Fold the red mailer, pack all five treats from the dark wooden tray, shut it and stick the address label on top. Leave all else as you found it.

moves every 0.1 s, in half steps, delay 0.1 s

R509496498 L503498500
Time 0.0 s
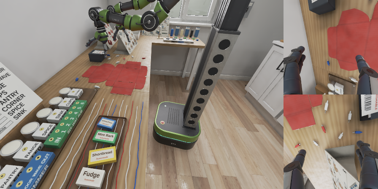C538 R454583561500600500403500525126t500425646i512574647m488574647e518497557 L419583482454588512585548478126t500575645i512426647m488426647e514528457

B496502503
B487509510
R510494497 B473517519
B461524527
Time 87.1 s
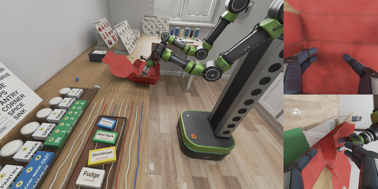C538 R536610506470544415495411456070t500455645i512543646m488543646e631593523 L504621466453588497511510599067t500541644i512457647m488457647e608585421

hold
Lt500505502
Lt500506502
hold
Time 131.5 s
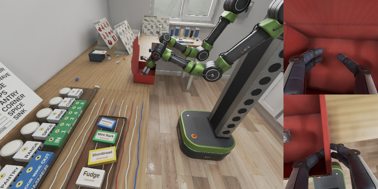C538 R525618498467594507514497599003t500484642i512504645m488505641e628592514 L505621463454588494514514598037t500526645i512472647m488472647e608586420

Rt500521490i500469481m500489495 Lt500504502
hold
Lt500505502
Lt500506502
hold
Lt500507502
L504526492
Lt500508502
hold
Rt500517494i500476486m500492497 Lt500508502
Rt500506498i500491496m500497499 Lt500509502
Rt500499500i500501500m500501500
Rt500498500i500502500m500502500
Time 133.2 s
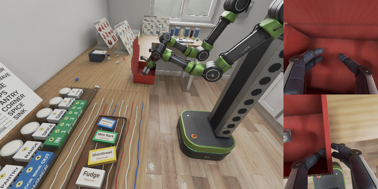C538 R525617498467594507513497599017t500478643i512512646m488512643e628592514 L505621463454588494513514598039t500528645i512472647m488472647e608586420

Rt500493502i500520500m500516503
Rt500499501i500508500 Lt500510502
Rt500500501i500500501m500502501
hold
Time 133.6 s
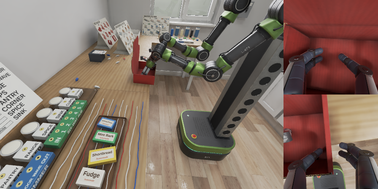C538 R525617498466594507513497599040t500471645i512529646m488527646e628592514 L505621463454588494513514598039t500528645i512472647m488472647e608586420

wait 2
R500496500
R500472500 Lt500511502
R498446501
R492426503498500501500
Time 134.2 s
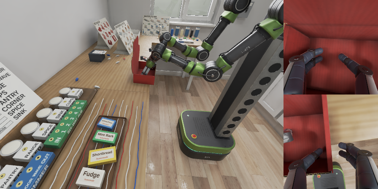C538 R525614498466594507513497599040t500471646i512528647m488528646e627592514 L505621463454588493513514598040t500528645i512472647m488472647e608586420

R483422508
R465430517498500504500
R450448527497500505500
R451476539497500505500
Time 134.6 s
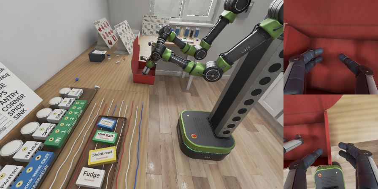C538 R522604499465594506513498599040t500471646i512528647m488528646e622590514 L505621463454588493513514598040t500529645i512472647m488472647e608586420

R465504543 Lt500511502
R480518536
R492522522500500503500
R497522510
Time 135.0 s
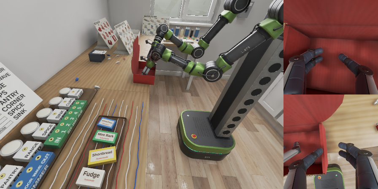C538 R517604505463593505513500599040t500471646i512528647m488528646e618588516 L505621463454588493513514598040t500529645i512472647m488472647e608586420

R500522503 Lt500512502
R498526501
R498530501
R500530503
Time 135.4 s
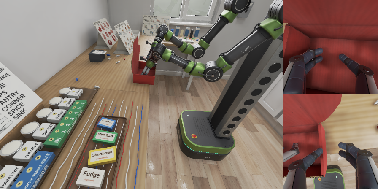C538 R517605505462592504513501599039t500471645i512528647m488528646e619588517 L505621462453588493513514598041t500530645i512472647m488472647e608585420

hold
hold
hold
R500510503
R500492503 L504524499t500510503
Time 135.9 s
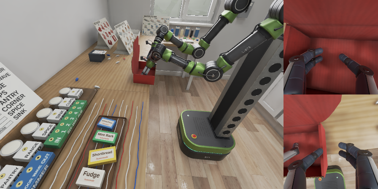C538 R517605505461592503513502599039t500471645i512528647m488528646e619588517 L505621462453588493513514598041t500530645i512472647m488472647e608586420

R500474503 L503508500496498498500
R502460503506498501500 L498494504498494501500
R520450515512488516500 L494490518506486511500
R542450530520476532500 L488490533514478517500
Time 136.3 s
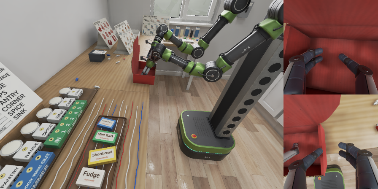C538 R517603506463593504513501599040t500470646i512528647m488528646e618588517 L505620462454588493512514598041t500530646i512472647m488472647e608586420

R562454546526468546500 L485492545520474522500
R572456552531462552500 L479492550523472525500t500501500
R574458554531462555500 L467494542519478521500t500493498
R572460552534460555500 L451498529512486516500t500491498
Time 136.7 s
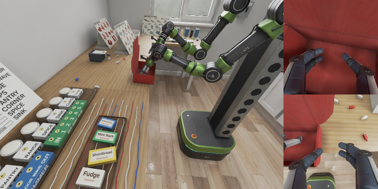C538 R523596511444583508500491600040t500471646i512528647m488528646e628592518 L502619468446584494499507600050t500539648i512472647m488472647e610587421

R569462552534460555500 L437500514t500492498
R565464550532462554500 L428500509
R550472537524472540500 L425500506
L424498504
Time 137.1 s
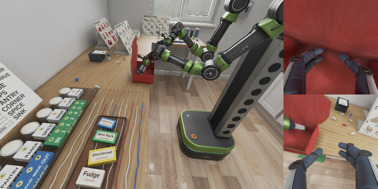C538 R533589520422562506485472595040t500471646i512528647m488528646e645597518 L493619472442581495493501600041t500530646i512472647m488472647e606584424

L424498504
L431498504
L470498501
L513498497
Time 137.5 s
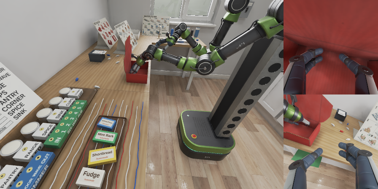C538 R536587522415553503481464592040t500471646i512528647m488528646e650597517 L480619473441581495493501600041t500530646i512472647m488472647e594575427

L532498495
L529498498
hold
L507500499
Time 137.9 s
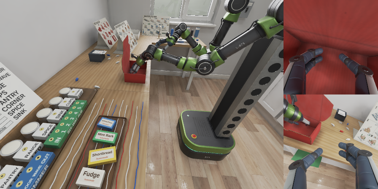C538 R536587522415553504481464592040t500471646i512528647m488528646e650597517 L483619473441581495493501600041t500530646i512472647m488472647e597578426

hold
hold
hold
hold
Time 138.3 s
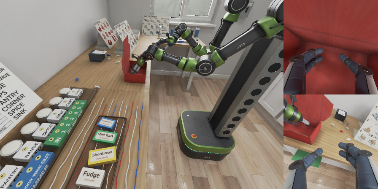C538 R536587522415553504481464592040t500471646i512528647m488528646e650597517 L484619473441581495493501600041t500530646i512472647m488472647e598578426

R503498498
R505496496
hold
L503498498
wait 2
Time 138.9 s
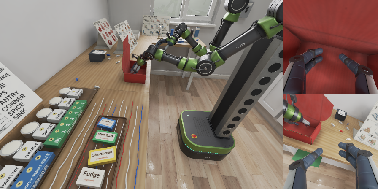C538 R537587522415553504481464592040t500471646i512528647m488528646e651597517 L484619473441581495493501600041t500530646i512472647m488472647e598579426

L502498499
hold
R505498509 L507488499t500504500i500495500m500495500
R512490544 L533454497t500513500i500487500m500487500
R520482583 L563414496t500521500i500479500m500479500
R525474615 L586384493t500526500i500474500m500474500
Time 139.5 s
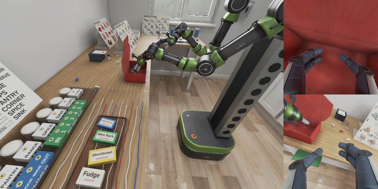C538 R537586523415553503481464592040t500471646i512528647m488528646e650597517 L485617472441581495493501600048t500533646i512468647m488468647e599579425

R529470630 L590376482500496500500t500527499i500472499m500472499
R529468636 L564402436500486500500t500521500i500479500m500479500
R529470636 L533434387502474499500t500515499i500484499m500484499
R527470637 L508462346503464500500t500508500
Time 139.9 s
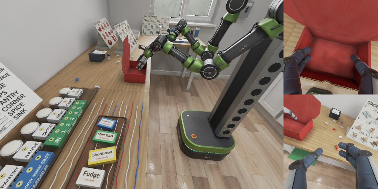C538 R541582542415553503481465592040t500471646i512528647m488528646e646596522 L497600470441580495492501600110t500564646i512437647m488437647e606584424

R525472625 L501474328504460502500
R519478592 L506478321504456502500m500499500
L515476322505454503500
L523476323507452502500
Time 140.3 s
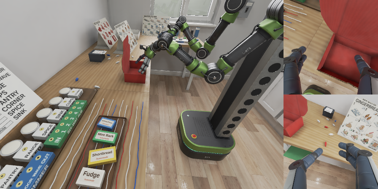C538 R544579561415553503481465592040t500471646i512528647m488528646e641594531 L498595446442580485473498596126t500572646i512429647m488429647e610588416

L530476323511450501500
R503498500 L536478323516444500500
L539480324519440498500
L530484326518436494500
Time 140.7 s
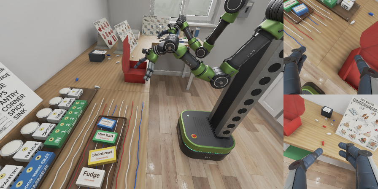C538 R545578564415553503481464592040t500471646i512528647m488528646e640594532 L502592416448581474446492584126t500572646i512429647m488429647e616591407

L520490323517432489500
L510494323510432484500
L509496322506434482500
L512494322501438482500
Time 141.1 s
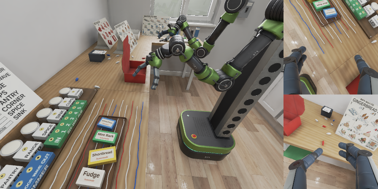C538 R545578564415553504481464592040t500471646i512528647m488528646e640594532 L506590389463587466420490560126t500572646i512429647m488429647e612589401

L519492321498438481500
L527488322499438483500
L534484325499438483500
L543482326502436486500
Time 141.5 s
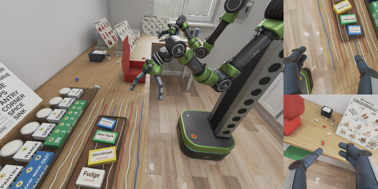C538 R545578564415553504481464592040t500471646i512528647m488528646e640594532 L508590365482589459406497535126t500572646i512429647m488429647e607586396

L546480326504434489500
L543478326510428497500
L536478336514428504500
L525482380512444508500
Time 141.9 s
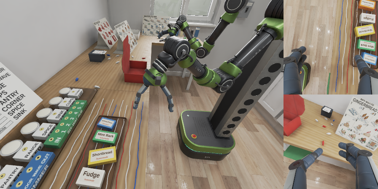C538 R545578564415553504481464592040t500471646i512528647m488528646e640594532 L516587335504591459400503496126t500572646i512429647m488429647e599579383

hold
L509494473
hold
hold
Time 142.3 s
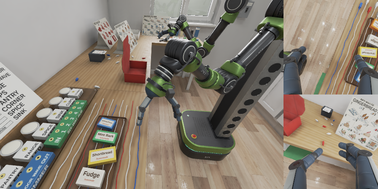C538 R545578564415553504481464591040t500471646i512528647m488528646e640594532 L518586324508593465403500477126t500572646i512429647m488429647e598577379

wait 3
R501500502
hold
hold
R501498502
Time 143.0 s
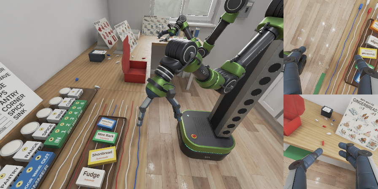C538 R545578564415553504481464592040t500471646i512528647m488528646e640594532 L518585324508593464403500477126t500572646i512429647m488429647e598577379

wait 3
B501500500
B507502500
B517505500
B528509501
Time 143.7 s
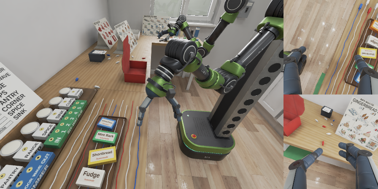C538 R544578564415553504481464592040t500471646i512528647m488528646e639594532 L518585324508593464403499477126t500572646i512429647m488429647e597577379

B539512501
B547515501
B553516501
B556517502
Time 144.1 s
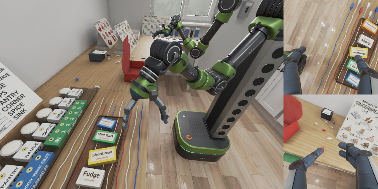C538 R525578560415553503481464591040t500471646i512528647m488528646e618594528 L500586319508593464403500477126t500572646i512429647m488429647e577577374

B556517502
B553517502
B548515501
B541513501
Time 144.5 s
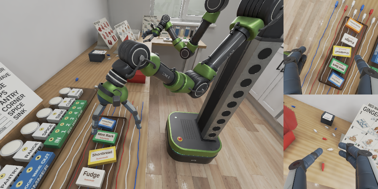C538 R504578554416553503481464591040t500471646i512528647m488528646e600594523 L480586314509593464403500476126t500572646i512429647m488429647e560577370

B531510501
B520506501
hold
hold
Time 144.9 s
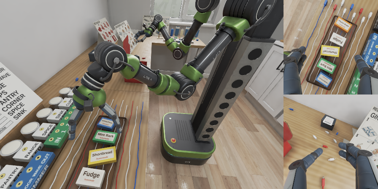C538 R490578550416554503480464591040t500471646i512528647m488528646e586594520 L466586310509593465403500476126t500572646i512429647m488429647e546578366

hold
hold
hold
hold
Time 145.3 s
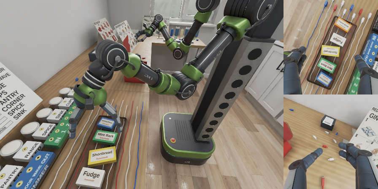C538 R491578551415553503481464591040t500471646i512528647m488528646e586594520 L467585310508593464403499476126t500572646i512429647m488429647e546577366

hold
hold
hold
hold
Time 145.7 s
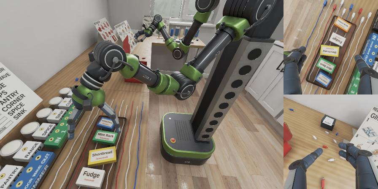C538 R490578550415553503480464591040t500471646i512528647m488528646e586594520 L466585310509593464403500476126t500572646i512429647m488429647e546577366

hold
hold
L502528499503502500500
L503558495506504501500
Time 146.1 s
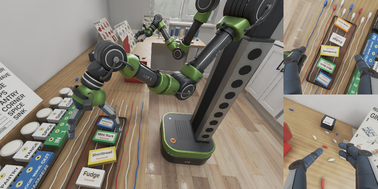C538 R490578550415553503480464591040t500471646i512528647m488528646e585594520 L466586310509593465403500476126t500572646i512429647m488429647e546577366

L504586492507506502500
L504596492507506502500
L504600492507506502500
L502600493508506501500
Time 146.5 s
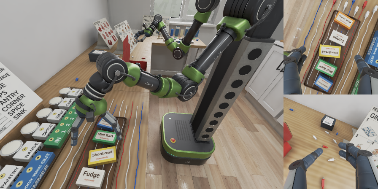C538 R490578550415553503480464591040t500471646i512528647m488528646e586594520 L466596309507594467402500478126t500572646i512429647m488429647e549580367

L503600495507504502500
L502598496507504502500
L503582498
L502560499
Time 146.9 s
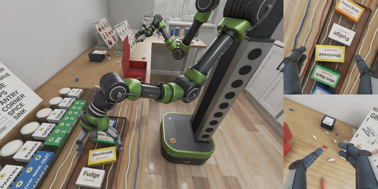C538 R490578550415553503480464591040t500471646i512528647m488528646e586594520 L466611308506595471402500480126t500572646i512429647m488429647e553582367

L503534500
hold
hold
hold
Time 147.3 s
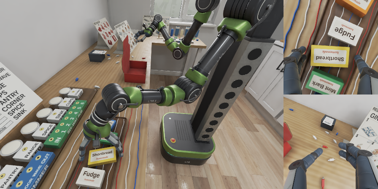C538 R490578550415553503480464591040t500471646i512528647m488528646e585594520 L466619308505596472402500481126t500572646i512429647m488429647e555584368

hold
L497500500t500497500i500504500m500504500
L492500499t500496500i500505500m500505500
L489500499t500496500i500505500
L488500497t500496500i500505500m500505500
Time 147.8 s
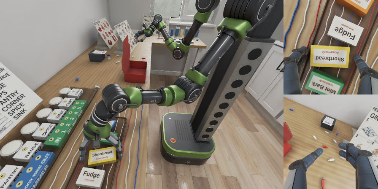C538 R490578550415553503480464591040t500471646i512528647m488528646e585594520 L466619308505596472402500481119t500569646i512433647m488431646e554583368

L492502499t500496500i500504500m500506501
L496504498t500496500m500501501
Lt500498501m500505502
Lt500489502i500509502m500513503
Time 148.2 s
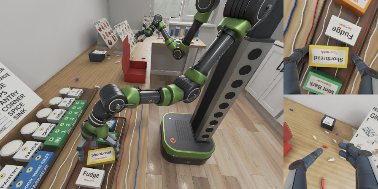C538 R490578550415553503480464591040t500471646i512528647m488528646e585594520 L464620307506596472402500481113t500564646i512437647m488431646e553582367

Lt500479503i500517503m500522504
Lt500473501i500521502m500527503
L500502500t500482501i500515502m500523504
Lt500491500i500514501m500515502
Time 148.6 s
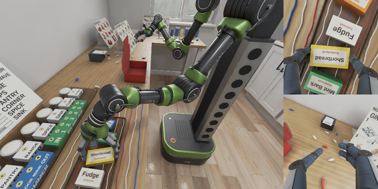C538 R490578551415553503480464591040t500471646i512528647m488528646e585594520 L465619308506596472402501481097t500553648i512442648m488436647e553582367

Lt500497500i500507500m500507501
L496502498t500499500i500503500m500503500
L493502498t500500501i500499500m500499500
L493502498t500501501i500498501m500498501
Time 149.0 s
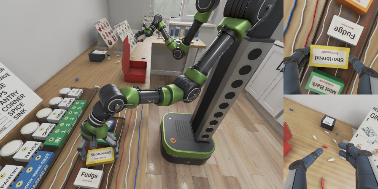C538 R490578550415553503480464591040t500471646i512528647m488528646e585594520 L464620307506596472402501482099t500554648i512440647m488436647e553582367

L496504498t500501501
L500506500t500501500m500501501
L503508500m500503501
L503508500
Lm500504501
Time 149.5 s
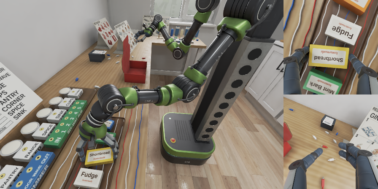C538 R490578551415553503480464591040t500471646i512528647m488528646e585594520 L463620307506596472402501481103t500556648i512438648m488432646e552582367

hold
Lm500505502
Li500501500m500506502
hold
Lt500506497i500500498m500503501
Lt500505497i500500498m500501500
Lt500503498i500501499
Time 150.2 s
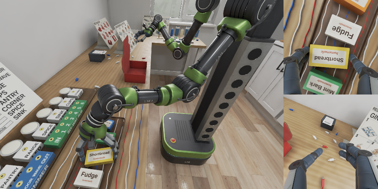C538 R490578551415553503480464591040t500471646i512528647m488528646e585594520 L463620307506596472402501481107t500559647i512439647m488432646e552581367

Lt500498499i500504500
Lt500496500i500505500
Li500505500
Lt500496500i500505500
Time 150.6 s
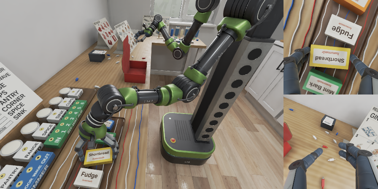C538 R490578551415553503480464591040t500471646i512528647m488528646e585594520 L463620307506596472402501481104t500557646i512442647m488431645e552581367

Lt500498500i500502500m500505501
Lt500491501i500507501m500511503
Lt500485501i500512502m500516504
Lt500482500i500515501m500518504
Li500518501m500518503
L500508500i500521501
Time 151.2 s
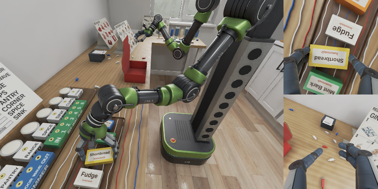C538 R490578551415553503480464591040t500471646i512528647m488528646e585594520 L463620307507596472402501481098t500552646i512440646m488433646e552582367

L499510498i500523501
hold
hold
hold
hold
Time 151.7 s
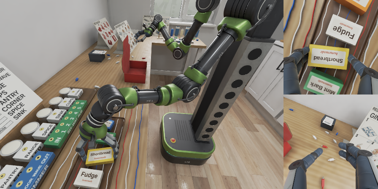C538 R490578551415553503480464591040t500471646i512528647m488528646e585594520 L463620307507596472402502481097t500551646i512440646m488434646e552581367

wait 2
L500508500
L500498500
L500480500
L500444500
L498408507498500504500m500512502
L495396552493510511500
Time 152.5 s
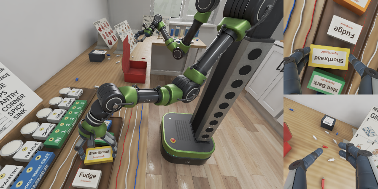C538 R490578550416553503480464591040t500471646i512528647m488528646e585594520 L463617308506596472402501482095t500553645i512442646m488439647e552582367

L491408604491522517500t500484500m500506501
L491424650489532524500
L493428669487536528500
L503426674487538528500
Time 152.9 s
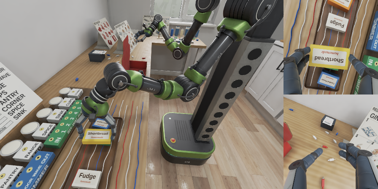C538 R490578550415553503480464591040t500471646i512528647m488528646e586594520 L461601325491594466401489495095t500553645i512442646m488440647e556586375

L510420673487538528500
L519414669488538530500
L524406665488538530500
L527400660491538530500
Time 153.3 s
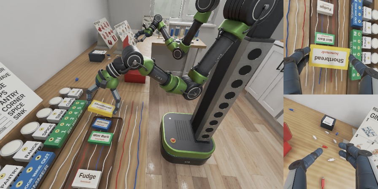C538 R490578551415553503480464591040t500471646i512528647m488528646e585594520 L461591348473589464404476513095t500553645i512442646m488440647e563591382

L526394655491540530500
L525390651491540530500
L526388648491540530500
L524386649492538529500
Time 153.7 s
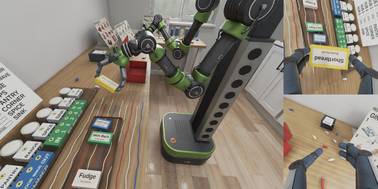C538 R490578551415553503480464591040t500471646i512528647m488528646e585594520 L464575372452581466414463534095t500553645i512442646m488440647e570593389

L523388651493540526500m500505501
L522394653493540523500
L525400657492542522500
L530412660492544519500
